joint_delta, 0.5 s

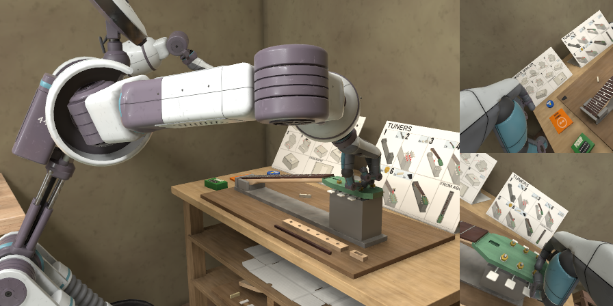R joints 138 61 -120 119 54 -52 67, 727 -251 169, 7 1 -100, 99 11 7, 0, tips 24 44 133, 28 71 136, 8 54 88. L joints 115 97 -67 121 85 -73 26, 562 517 352, 0 0 -100, -100 0 0, 42, tips 22 -16 147, 21 -101 148, 9 -55 93. Torso joints 426. Base. Camera -19 -1274 566, 33 92 -23, 94 -35 -4

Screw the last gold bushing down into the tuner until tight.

R478456526516454325723501t503516492i502484491m501500493 Lt499499500i500500500m500500499 B500500500
